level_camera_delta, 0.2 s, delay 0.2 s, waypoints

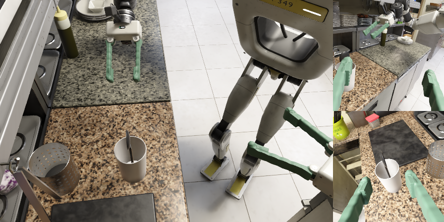R -115 527 570, 1 54 -84, -100 9 4, 60. L 238 463 336, -66 16 74, 75 0 67, 124. Camera 816, 2 77 64, 100 -2 0

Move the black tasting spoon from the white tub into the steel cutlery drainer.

R516525432509493505500 L500500500
